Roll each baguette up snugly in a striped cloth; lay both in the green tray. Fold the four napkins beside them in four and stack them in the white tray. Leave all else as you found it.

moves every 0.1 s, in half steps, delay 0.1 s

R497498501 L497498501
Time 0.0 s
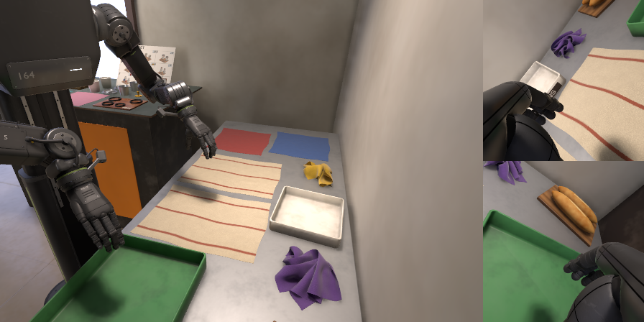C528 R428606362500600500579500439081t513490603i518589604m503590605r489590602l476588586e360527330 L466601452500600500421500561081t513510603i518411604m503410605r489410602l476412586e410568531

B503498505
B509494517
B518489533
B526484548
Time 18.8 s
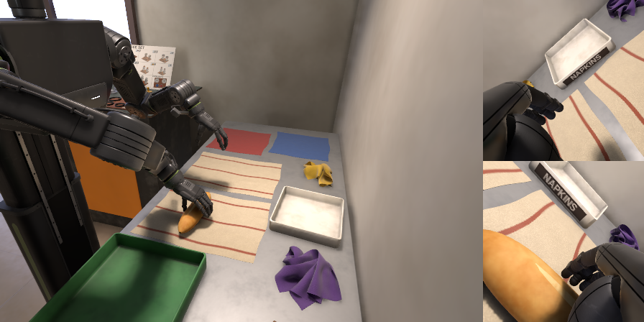C528 R468638422509600498598491480071t513498604i517581605m503581605r490581602l476582589e445553365 L475601465500600500403500526081t513510603i518411604m503410605r489410602l476412586e399581518

R498442499e521444501
R498430499e526420511
R497428498e524416514
R497438498e518426508
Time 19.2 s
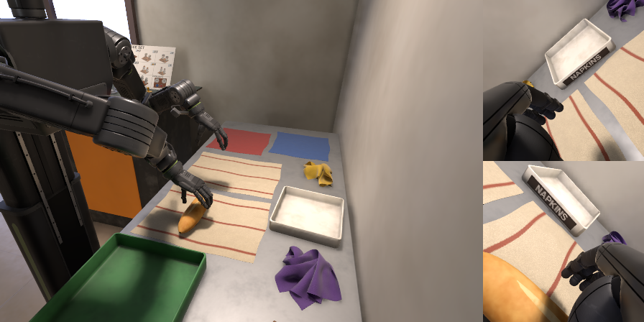C528 R468628422509600499598491480071t513498604i517581605m503581605r490581602l476582589e448546365 L475601464500600500403500526081t513510603i518411604m503410605r489410602l476412586e399581518

R497454498e511448509
Re506470506
R498488499
hold
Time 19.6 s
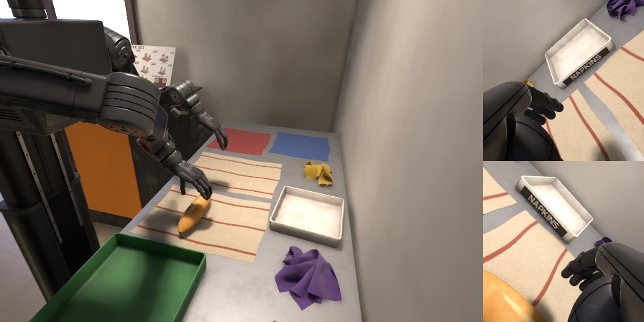C528 R468621422509600498598491480071t513498604i517581605m503581605r490581602l476582589e451536366 L475601464500600500403500526081t513510603i518411604m503410605r489410602l476412586e399581518

hold
hold
B504500500
B515500500
B527500500
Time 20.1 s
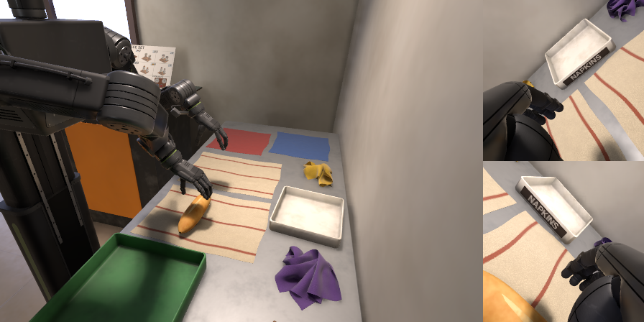C528 R468621422509600498598491480071t513498604i517581605m503581605r490581602l476582589e451536366 L475601464500600500403500526081t513510603i518411604m503410605r489410602l476412586e400581518

B534500500
B533500500
B523500500
hold
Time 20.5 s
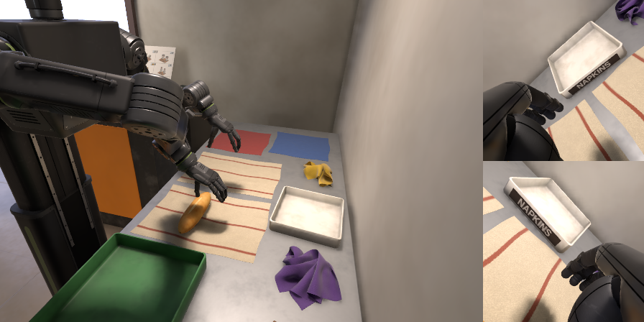C528 R482621418508600498598491480071t513498604i517581605m503581605r490581602l476582589e464536363 L489601461499600500403499526081t513510603i518411604m503410605r489410602l476412586e412581514

hold
hold
R497498498
hold
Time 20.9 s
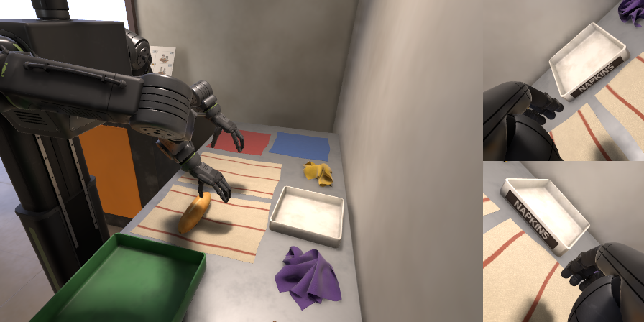C528 R482620418509600498598491480071t513498604i517581605m503581605r490581602l476582589e466536363 L489600461500600500403500526081t513510603i518411604m503410605r489410602l476412586e414581514

hold
hold
hold
hold
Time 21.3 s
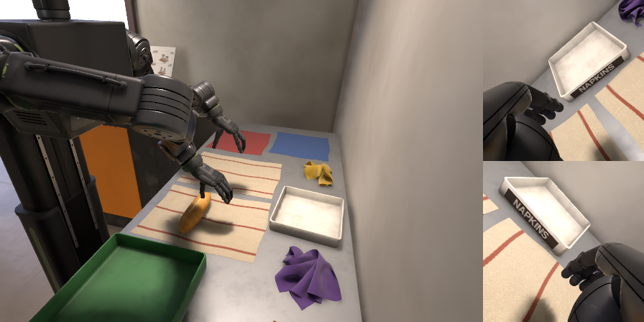C528 R483621418508600498598491480071t513498604i517581605m503581605r490581602l476582589e466536362 L491601460499600500403499526081t513510603i518411604m503410605r489410602l476412586e414581514

hold
hold
R502498489t500499500m500501500r500501500
R501496479500502500500
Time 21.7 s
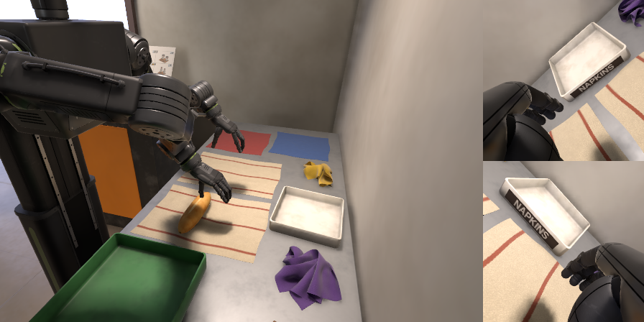C528 R483621418509600498598491480071t513498604i517581605m503581605r490581602l476582589e466536362 L490601461500600500403500526081t513510603i518411604m503410605r489410602l476412586e414581514

R503494463501504498500
R506494446499506497500
R510492424499508497500
R512490409499510497500
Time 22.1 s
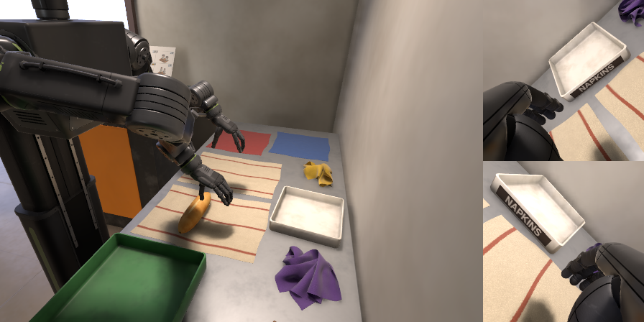C528 R484620413509600498597491479072t513497604i517581605m503582605r490582602l476582589e466535358 L490601461500600500403500526081t513510603i518411604m503410605r489410602l476412586e414581514

R514490397499512497500e493472422
R517488389499512497500
R516488386498512499500
R516486386499512497500
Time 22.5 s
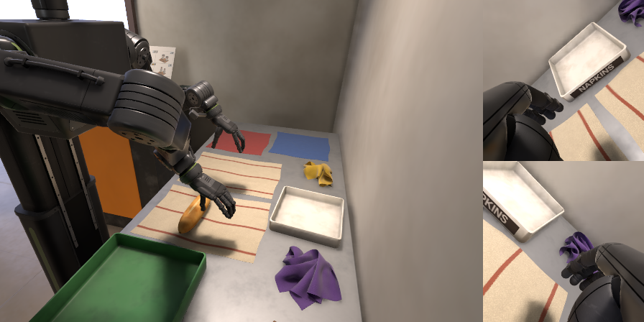C528 R487619397511599497596489473072t513497604i517581605m503582605r490582602l476582589e465531346 L490601460500600500403500526081t513510603i518411604m503410605r489410602l476412586e414581514

R517488385499512497500
R517488385498512496500e461490405
R517488385498512496500e457486407
R517488385498512496500e456478416
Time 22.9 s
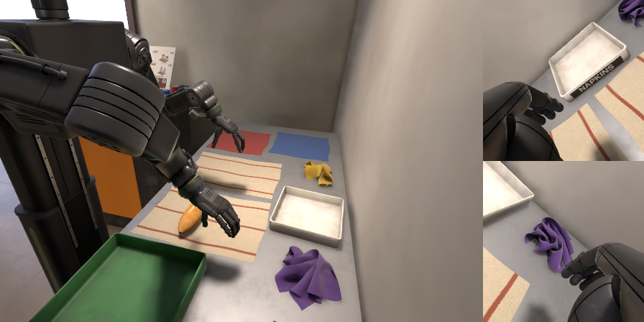C528 R490617378512599496593488466072t513497604i517581605m503582605r490582602l476582589e460527330 L490601460500600500403500526081t513510603i518411604m503410605r489410602l476412586e414581514

R519488386499512497500e454478424
R518488387499512497500e442492417
R522490388499512497500e427520411
R527494388499512497500e417534409
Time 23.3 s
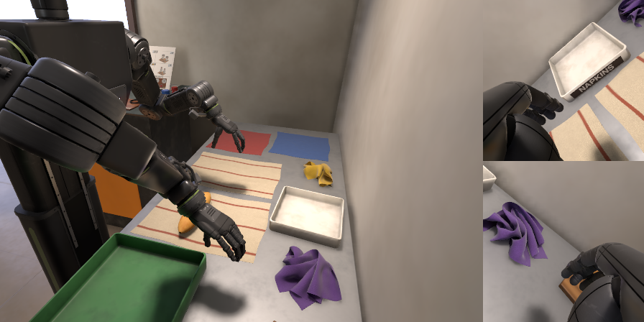C528 R493615359513599495591486460072t513497604i517581605m503582605r490582602l476582589e452524316 L490601460500600500403500526081t513510603i518411604m503410605r489410602l476412586e414581514

R533498389498512496500e418542422
R539500391498510496500e427538438
R546504395498510499500e444532458
R552506396498510499500e464516474
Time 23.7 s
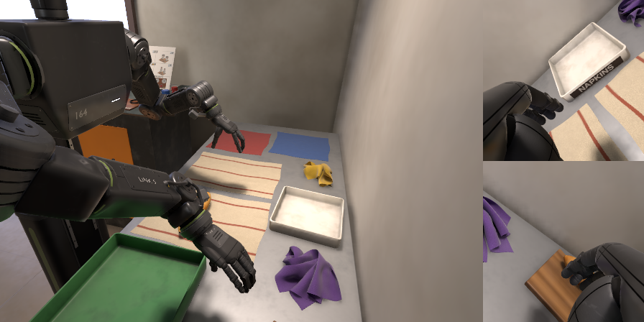C528 R499615340514599493588485455072t513497604i517581605m503582605r490582602l476582589e439530302 L490601460500600500403500526081t513510603i518411604m503410605r489410602l476412586e414581514

R554510400498510499500
R556510401499508497500
R558510402499508497500
R558510402499508497500
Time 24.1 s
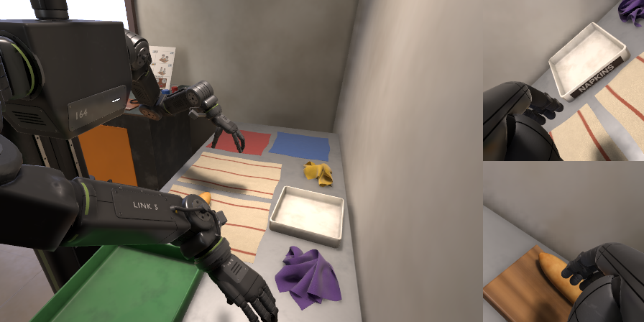C528 R508616323513599492585485450072t513497604i517581605m503582605r490582602l476582589e434532299 L490601460500600500403500526081t513510603i518411604m503410605r489410602l476412586e414581514

R557510404499508497500e516506512
R555512407499508497500e526508520
R551516417499508497500
R545522427499508497500
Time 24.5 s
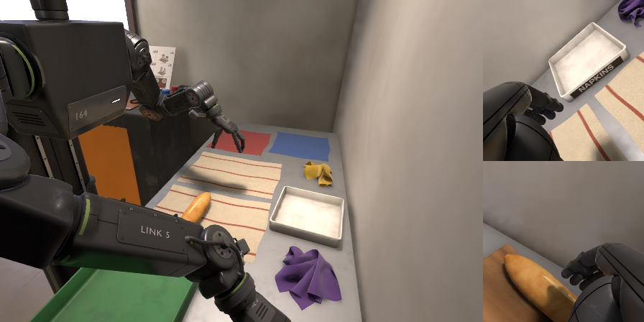C528 R518619307513599491583484446072t513497604i517581605m503582605r490582602l476582589e436534300 L490601460500600500403500526081t513510603i518411604m503410605r489410602l476412586e414581514

R538532443
R529540459
R520548477498502499500
R513552489
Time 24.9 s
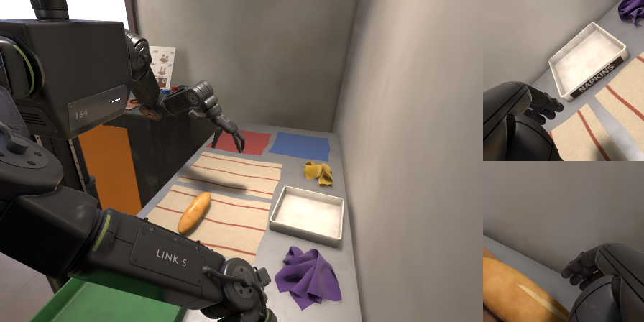C528 R525624295513599491581484443072t513497604i517581605m503582605r490582602l476582589e440538305 L490601460500600500403500526081t513510603i518411604m503410605r489410602l476412586e414581514

R508552498
R503548502
R501538503
R498530503
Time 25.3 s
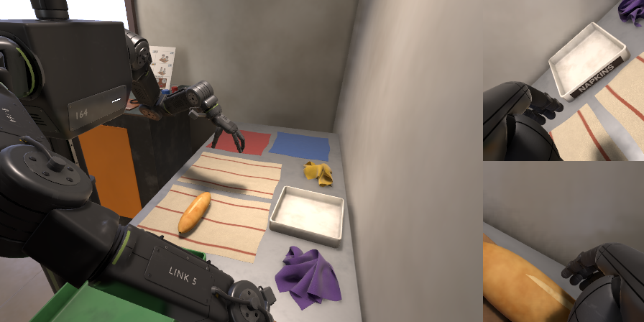C528 R527632293513599490581484443072t513497604i517581605m503582605r490582602l476582589e443546310 L490601460500600500403500526081t513510603i518411604m503410605r489410602l476412586e414581514

R499520502
R499514502
hold
hold
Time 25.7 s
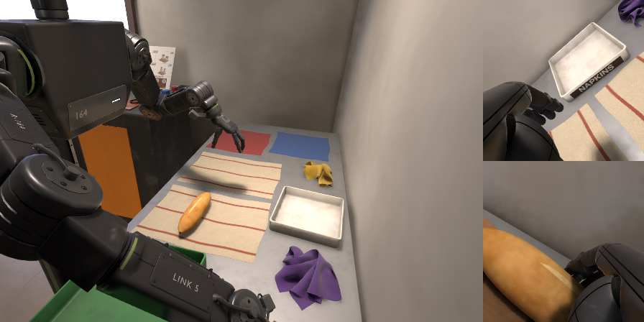C528 R527637294514599490581483443072t513497604i517581605m503582605r490582602l476582589e443550313 L490601460500600500403500526081t513510603i518411604m503410605r489410602l476412586e414581514

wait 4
R496498502
hold
hold
hold
Rt500503500i501497500m500498500r500498500l500490503
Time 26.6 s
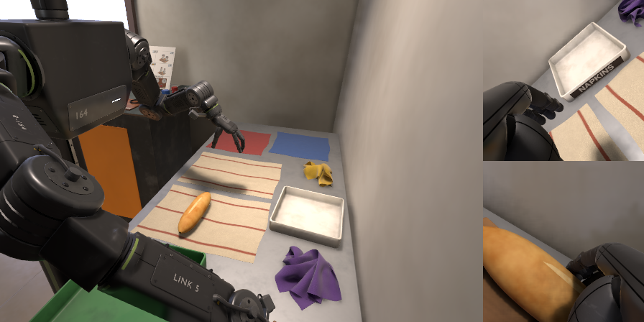C528 R527637294514599490580483443072t513497604i517581605m503582605r490582602l476582589e443550313 L490601460500600500403500526081t513510603i518411604m503410605r489410602l476412586e414581514

Rt500505500i501495500m500495500r500496500l500487503
Rt500505500i500495500r500496500
Rt500505500i500494500m500495500r500496500l501499500
Rt499505500i500494500m500495500r500495500
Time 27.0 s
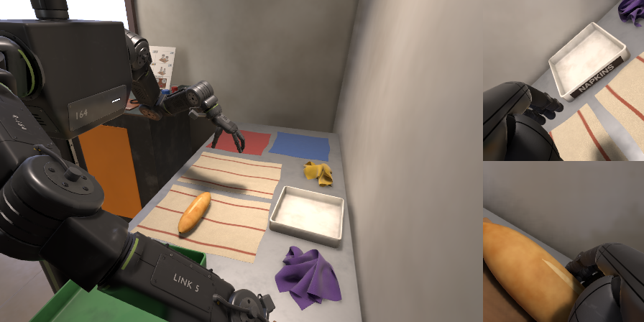C528 R527637294514599490580483443062t513502605i518576605m503577605r490578602l476570592e443550313 L490601460500600500403500526081t513510603i518411604m503410605r489410602l476412586e414581514

Rt499505500i500494500m500495500r500495500
Rt500505500i500494500m500495500r500495500l500501500
Rt500504500i500495500m500495500r500495500
Rt500499500i499500500m500495500r500495500
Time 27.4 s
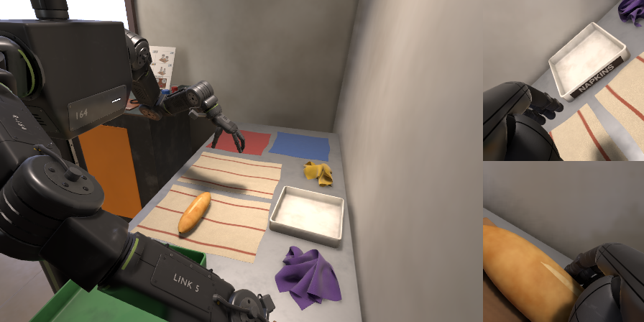C528 R527637294514599490580483443052t512506604i518570605m503571605r490572602l477573591e443550313 L490601460500600500403500526081t513510603i518411604m503410605r489410602l476412586e414581514

Rt500499500i500501500m500495500r500495500
Rt500504500i500498500m500500499r500495500l500499500
Rt501511500i500495500
Rt501517499i500492500m500499500r500499500l500499500
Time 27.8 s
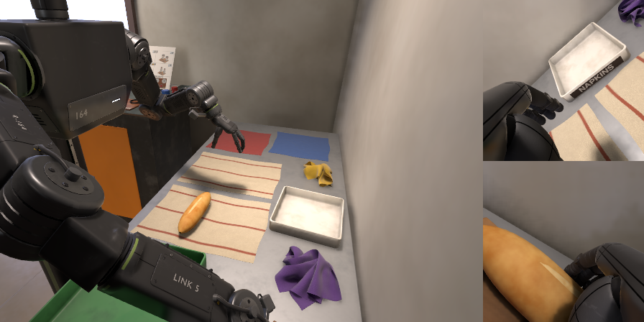C528 R527637294514599490580483443051t513506604i518569605m503569605r490567602l477572592e443550313 L490601460500600500403500526081t513510603i518411604m503410605r489410602l476412586e414581514

Rm500497500l500499500
Ri500491499m500495499r500498499
Rt499512499r500497499l500499500
Rl500499500
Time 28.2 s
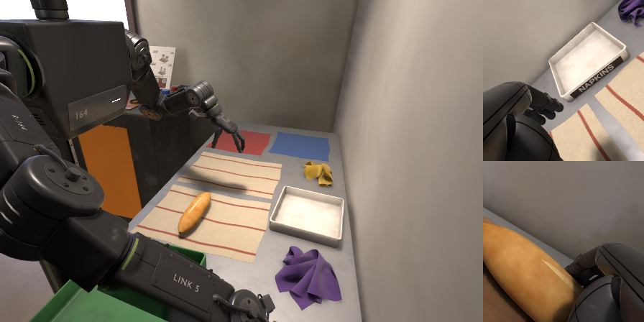C528 R527637294514599490580483443046t513510605i518569605m503569605r490568602l477571592e443550313 L490601460500600500403500526081t513510603i518411604m503410605r489410602l476412586e414581514

hold
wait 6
R497492501
R497484501
R497470501e501476487
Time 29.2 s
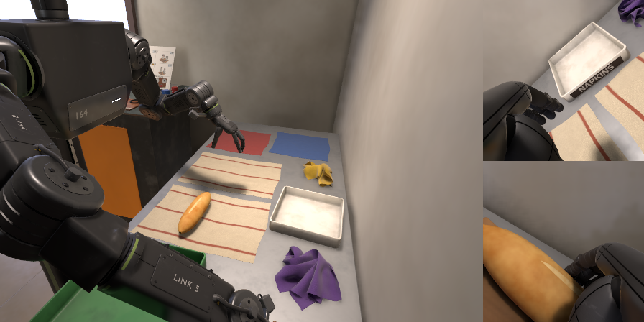C528 R527637294514599490580483443046t513510605i518568605m503568605r490568602l477570592e443550313 L490601460500600500403500526081t513510603i518411604m503410605r489410602l476412586e414581514

R496458502e496464479
R492444505e489452471
R489436507e482454464
R486434520500498500500e476462462
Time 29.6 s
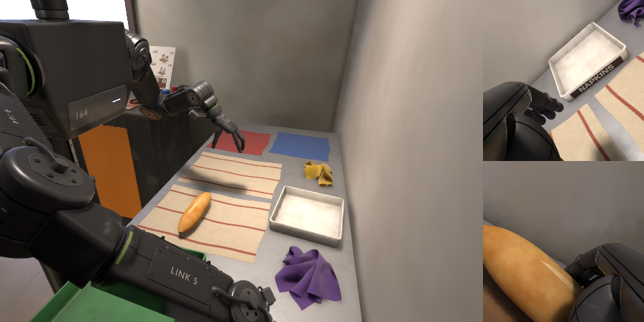C528 R526631294514599490580483443046t513510605i518568605m503568605r490568602l477570592e442545310 L490601460500600500403500526081t513510603i518411604m503410605r489410602l476412586e414581514

R481438535500496500500e472464465
R475450555500492500500e473466470
R470460571500490500500
R464472588502488501500
